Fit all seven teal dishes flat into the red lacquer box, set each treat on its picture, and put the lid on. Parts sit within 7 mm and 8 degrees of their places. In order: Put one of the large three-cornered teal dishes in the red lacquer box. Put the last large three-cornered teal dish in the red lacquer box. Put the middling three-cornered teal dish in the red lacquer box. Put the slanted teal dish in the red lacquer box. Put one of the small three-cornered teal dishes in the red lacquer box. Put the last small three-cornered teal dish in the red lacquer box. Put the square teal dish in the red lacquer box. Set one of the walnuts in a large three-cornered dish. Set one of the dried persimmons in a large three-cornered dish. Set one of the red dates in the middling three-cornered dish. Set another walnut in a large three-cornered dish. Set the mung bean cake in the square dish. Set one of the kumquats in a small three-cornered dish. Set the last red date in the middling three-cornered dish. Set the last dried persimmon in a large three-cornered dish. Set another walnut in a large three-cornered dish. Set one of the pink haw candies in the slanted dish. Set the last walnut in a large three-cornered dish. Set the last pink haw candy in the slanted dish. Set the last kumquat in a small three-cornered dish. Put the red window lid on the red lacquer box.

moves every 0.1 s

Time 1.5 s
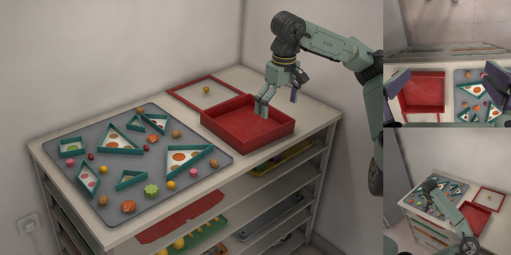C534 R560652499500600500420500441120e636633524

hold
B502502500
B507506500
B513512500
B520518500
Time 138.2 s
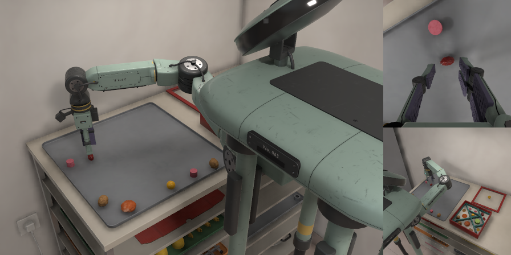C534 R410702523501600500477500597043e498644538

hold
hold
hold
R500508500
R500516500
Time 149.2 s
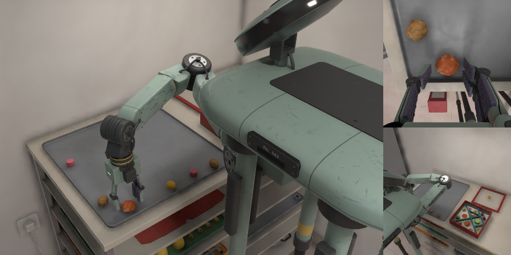C534 R451709462500600500578500563057e500642538

R500512500
R500507500
R500503500
R500501500
hold
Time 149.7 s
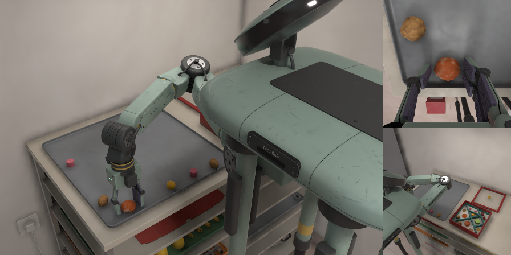C534 R451712462500600500577500564057e499643538

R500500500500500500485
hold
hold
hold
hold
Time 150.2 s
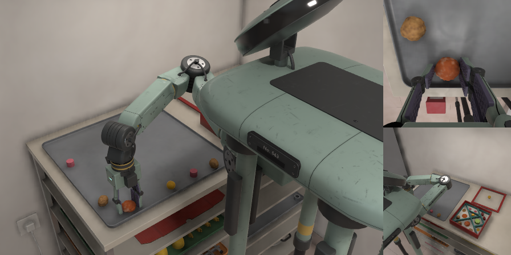C534 R451712462500600500577500564045e499643538

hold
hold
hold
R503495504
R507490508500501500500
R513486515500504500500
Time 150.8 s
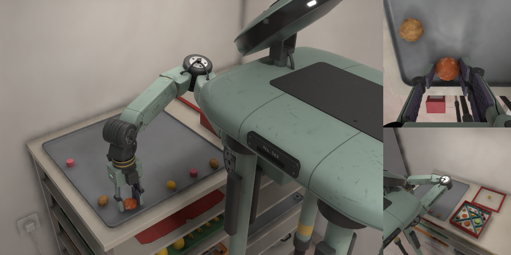C534 R452711463500600500577500564044e502643539

R519485522500506500500
R527484531500508500500e550500515
R534484538500510500500
R539485545500511500500
R542485549500512499500
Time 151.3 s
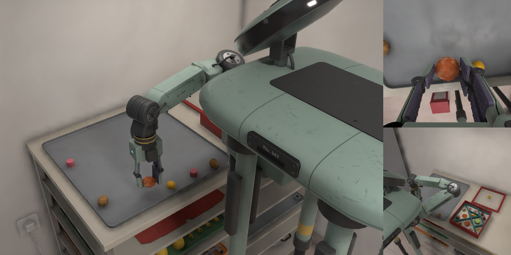C534 R467702482499600500586501550045e531642546

R541486551500513499500e580512498
R539488552500513499500e575516491
R543490552500513499500e575517483
R546490550501512499500e575504472
R548491550501513499500e572496463
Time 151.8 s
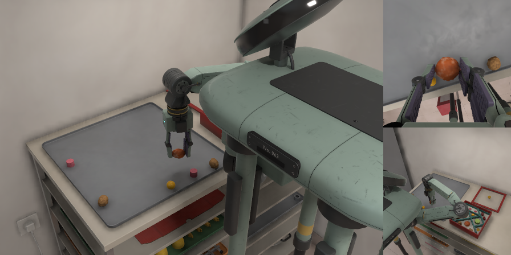C534 R487696506499600499595501531044e574649540

R546492549500513499500e561491459
R545493550500513499500e552490458
R544494551501513499500e541493462
R545496551501513499500e533490463
R544499551501512499500e525492469
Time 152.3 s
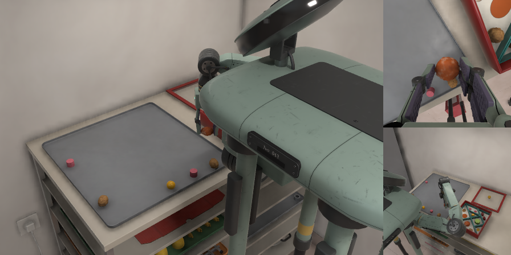C534 R513692535499600499600501506044e601646519

R545501553501513499500
R545504551500513499500
R539509545500511499500
R533514538501510499500
R521520525502506500500
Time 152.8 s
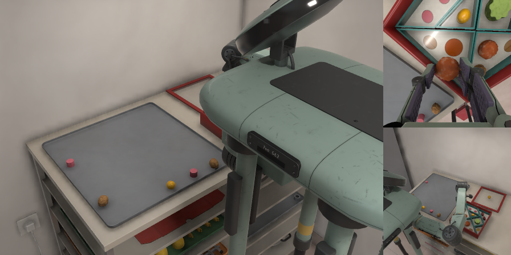C534 R534695560500600499599500484044e608648511

R511523514501503500500
R504520506
R500513502501501499500
hold
R500501500
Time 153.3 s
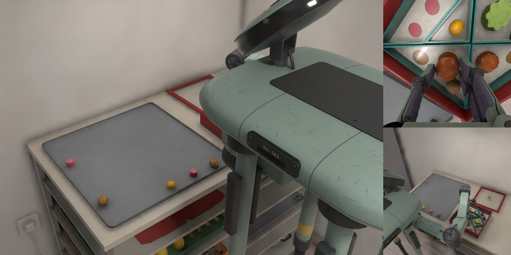C534 R537703564500600500598500481044e609652511

hold
hold
R500504501
R500508501
R500512500
R500513500
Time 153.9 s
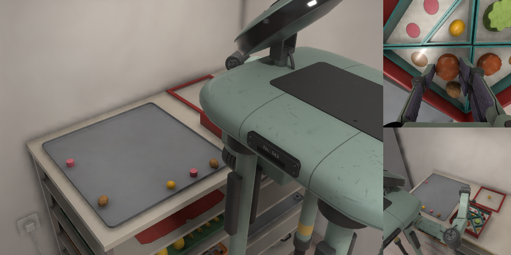C534 R537706564500600500598500481044e610654511

R500512500
R500508500
R500505500
R500502500500500500505
R500501500
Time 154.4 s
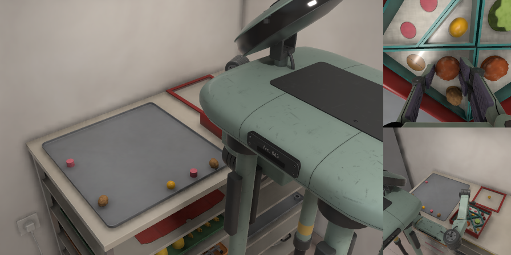C534 R537710564500600500598500481045e610655511

hold
hold
hold
hold
R500490500
R499480499500499500497
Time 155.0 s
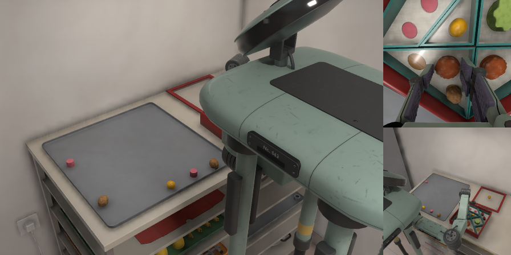C534 R537708564500600500598500481049e610655511

R497469497500498500500
R491465492500496500500e495487503
R478465481500491500500e492487507
R465470470500485500500e488484511
R456478462500481500500
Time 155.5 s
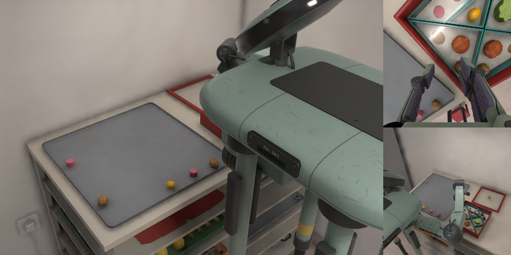C534 R528692556500600501600500495046e606647513

R453487458499479500500
R450493456499478500500
R450496456499478500500
R450499456499478501500
R450501456499478501500
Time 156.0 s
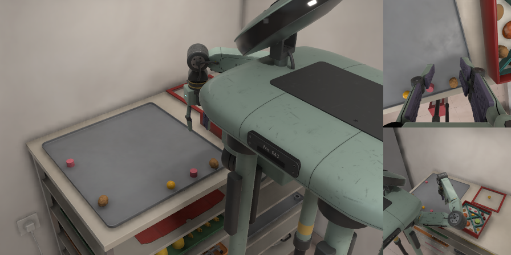C534 R500688531500600501593499537046e592640526

R451503456499478501500
R450505456499478501500e445495531
R450506456499478500500
R449507456499477500500
R451508457499478501500
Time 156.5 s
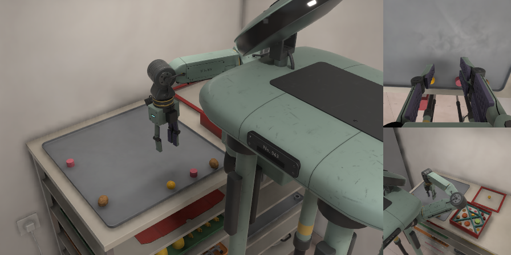C534 R474691507501600500570499571046e561635540

R450509457499478501500
R450509458500479501500e424510512
R450510457500479501500e420520508
R450512456499478501500e423516499
R452513457499478501500e429507489
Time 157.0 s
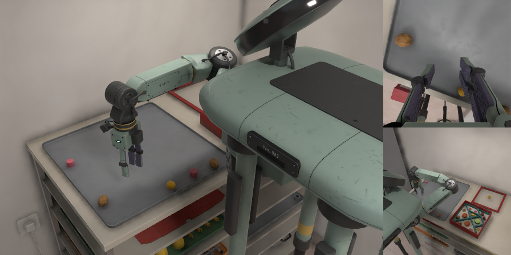C534 R449696484501600500537500593046e520638544

R457512462500481501500e439506485
R462512467500484501500
R470511475500487502500
R476509480499490502500
R485507488499494501500
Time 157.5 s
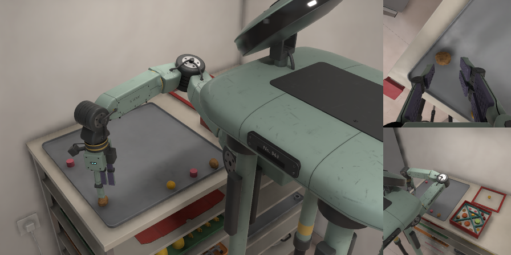C534 R433701469500600500514500599046e495641535

R491506493500496500500
hold
R499501500500500501500
hold
hold
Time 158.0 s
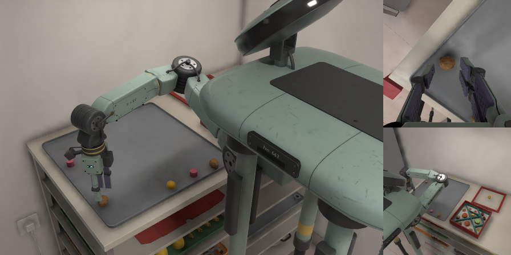C534 R431703468500600500510500599046e492642534

R500506500500499500500
R500513500500497500500
R500516500
R500515500
R500510500
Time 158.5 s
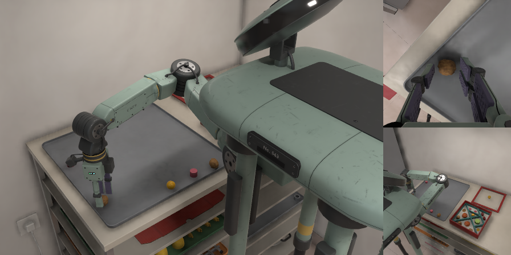C534 R431709468500600500508500600046e491645535

R500504500
R500501500
hold
R500500500500500500483
hold
hold
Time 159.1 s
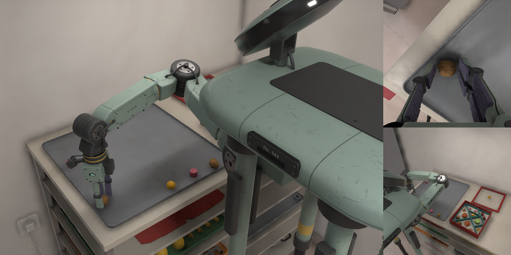C534 R431710468500600500508500600039e491645535

hold
hold
hold
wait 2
R501494502500501500500
R504488504500503500500
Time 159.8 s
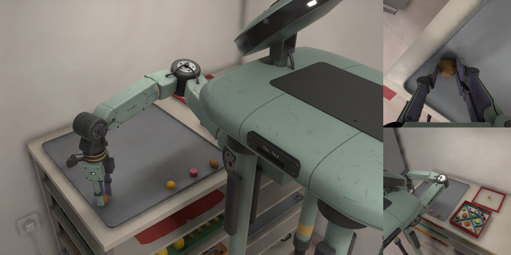C534 R431708468500600500509500600033e492645535

R510483511500507500500
R517481518500511500500
R526480528500517500500
R533482534500521499500
R539483541500526499500e559493516
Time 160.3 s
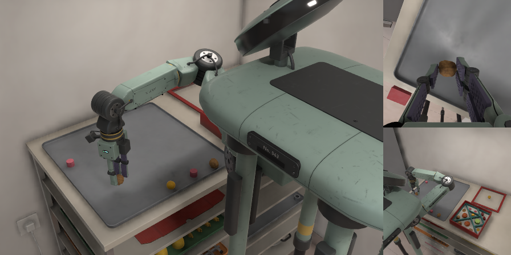C534 R444698481499600500537500593032e508639541

R542485545500528499500
R543488546500529499500
R544490547500529499500
R543492546500529499500
R544493548500530499500
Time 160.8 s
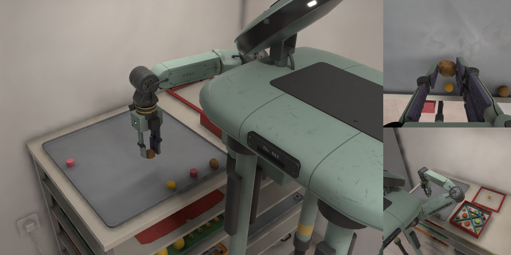C534 R466692506499600500579500561032e545637544

R545493548500530499500
R545494548500530499500e561505484
R543496547500529499500
R544497548500530499500
R545498548500530499500
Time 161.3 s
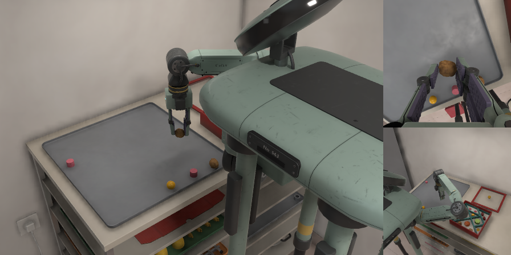C534 R487690529500600499599500517032e577639535

R545499548501530500500
R544500548501530500500
R543501547501529499500
R543504547500529499500e521503483
R543506547500529499500e518504485
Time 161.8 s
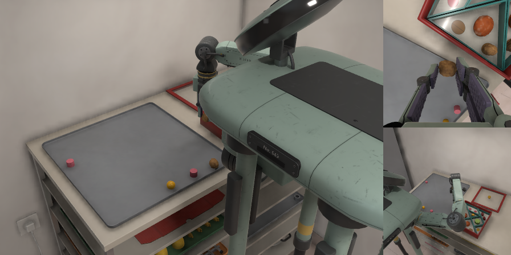C534 R510690555500600499593500463032e594640523

R539511542501526500500e513506489
R531516533501521499500
R517522520501512499500
R505525508
R499520501501500500500
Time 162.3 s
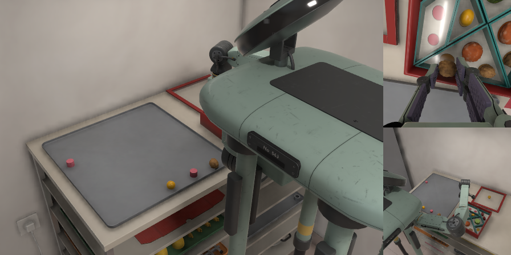C534 R523701569500600500577500437032e599644520

R499512499
R500505499
R500502500
hold
hold
R500505500
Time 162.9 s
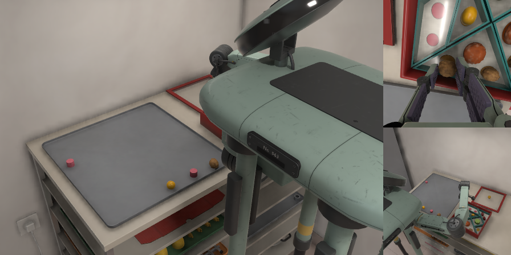C534 R523703569500600500577500437032e599645521

R500510500
R500512500
R499511500
R500507500
R500504500500500500510
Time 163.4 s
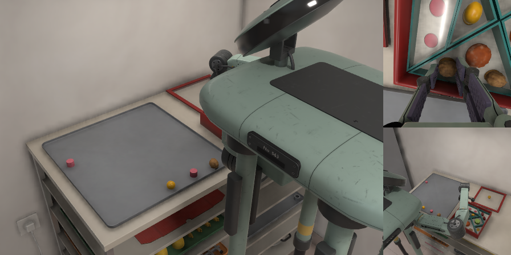C534 R523708569500600500577500437032e600648521

R500501500500500500507
hold
R500500500
hold
hold
R500491500
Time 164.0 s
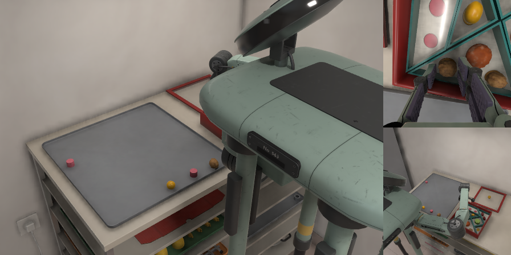C534 R523708569500600500577500437039e600648521

R500480500500500500497
R498470499500499500500
R491467496500497500500
R472474489500491500500
R455485482500484500500e475494521
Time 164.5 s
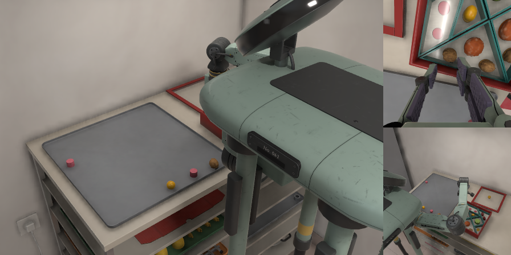C534 R518695567500600500581500441036e596641522

R443492477500479500500
R442497476500479500500
R441499475500479500500
R440501475499478500500
R442501476499479500500
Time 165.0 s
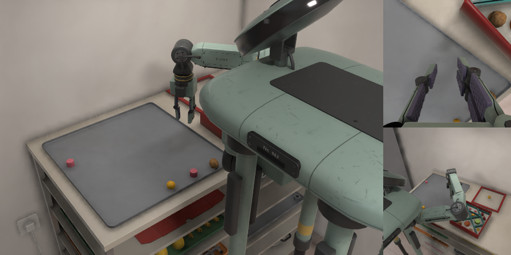C534 R487693554501600500597499476036e575639536

R441502476500478501500
R442503476500479501500e448503519
R441503475500479501500e444506517
R441504476500479501500
R442504476500479501500
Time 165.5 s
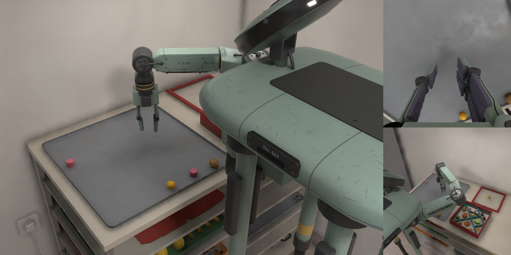C534 R456694540501600500599499516036e546640545

R441505476500479501500
R441505476500478501500
R440506476500478501500
R441506477501479501500
R442507477501479501500
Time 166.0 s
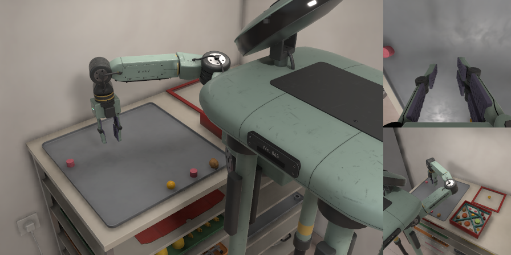C534 R424697527501600500585500553036e513643543

R443507477500480501500
R448507479500482501500
R454507482500483501500
R464507486501487501500
R473507490501490501500
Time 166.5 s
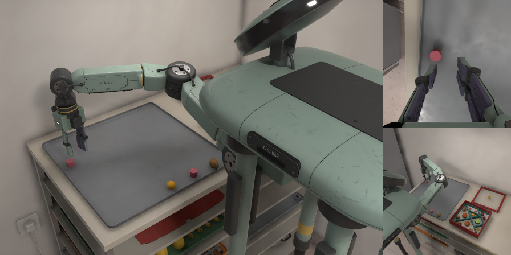C534 R399701515501600500563499578036e487647532

R483506494500494502500
R490505497500497501500
hold
hold
R500500501500500501500
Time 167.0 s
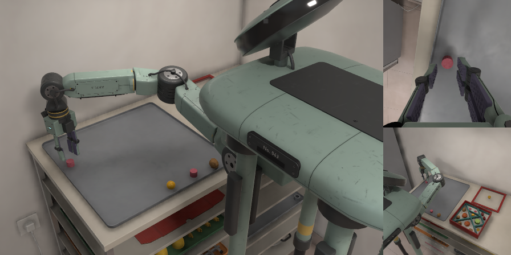C534 R394703513501600500558500581036e482648529

hold
R500501501
R500505501
R500511501
R500514500
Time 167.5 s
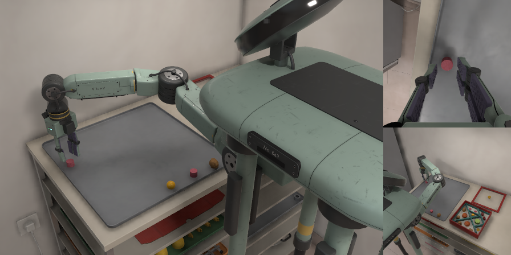C534 R394705513500600500558500581036e483649530

R500513500
R500509500
R500505500
hold
hold
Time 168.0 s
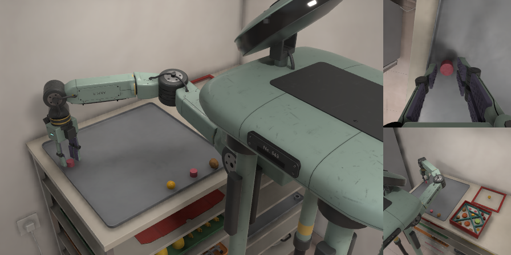C534 R394709513500600500558500581036e483651530

R500500500500500500484
hold
hold
hold
hold
hold
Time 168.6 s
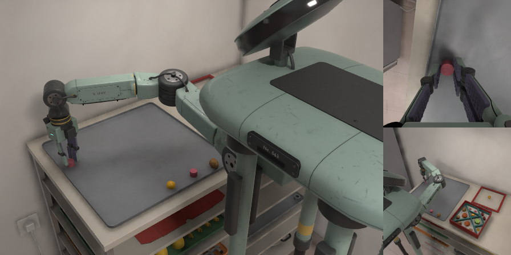C534 R394709513500600500558500581023e483651530

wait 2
R504495502500498500500
R509490505500495500500
R517487509500491500500
R526486513500487500500
R537486519500482500500e535497520
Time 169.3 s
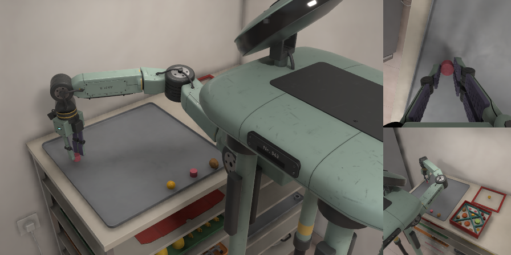C534 R401704517500600500548500588023e489649534

R545485524500477500500
R551487527500474499500
R556487529500471499500
R557488530499470499500
R558488530499470499500
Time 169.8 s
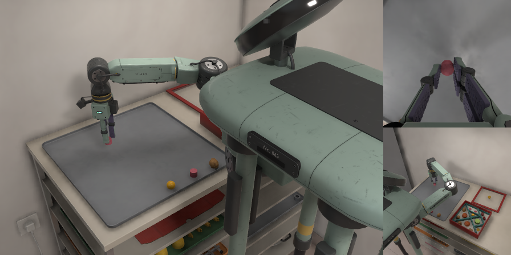C534 R427697532499600500501500600023e517648545

R559490530500470499500
R558491530500471499500
R558491531500470498500e556494498
R558492531500470499500e555493494
R558493530500470499500e554496491
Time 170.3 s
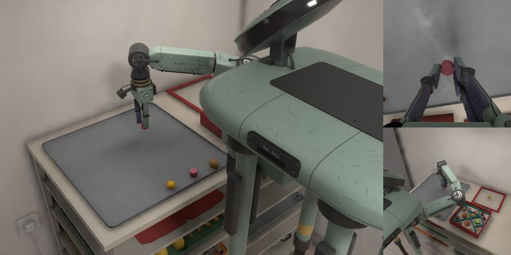C534 R455692546499600500454499589023e547647547

R559494530500470499500e552494487
R558494531500471499500e550494484
R558495530500470499500e546491481
R559496531500470499500e544496480
R559497531500470499500e540503481
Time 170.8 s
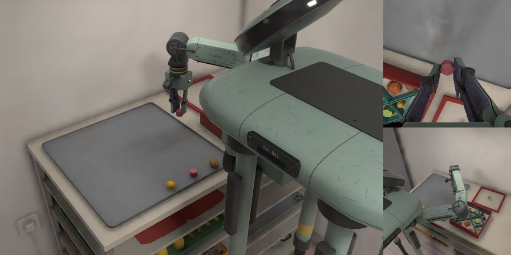C534 R489689565499600500412500547023e574644538

R557498530500470499500e534498480
R558500530500470499500e532498479
R559502530500470500500e529501480
R558504530500470500500e525500481
R550506527501473500500e519501485
